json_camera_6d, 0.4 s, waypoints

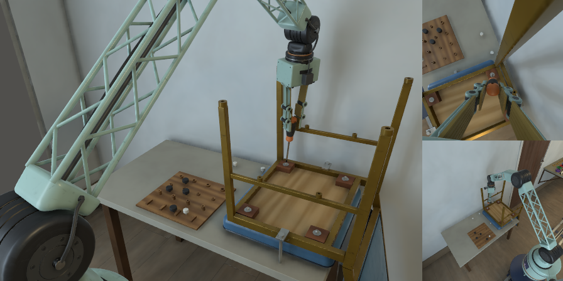R 297 -65 1254, 4 85 52, 89 -27 38, 32. Base. Camera 803, -6 -89 -44
{"arm": {"position": [0.297, -0.065, 1.254], "rotation": [-0.460, -0.450, 0.766, 0.887, -0.267, 0.376], "gripper": 0.032}, "base": [0.000, 0.000, 0.000]}

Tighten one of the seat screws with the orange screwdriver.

{"arm": {"position": [0.300, -0.067, 1.256], "rotation": [-0.905, -0.198, 0.378, 0.424, -0.503, 0.753], "gripper": 0.000}, "base": [0.000, 0.000, 0.000]}
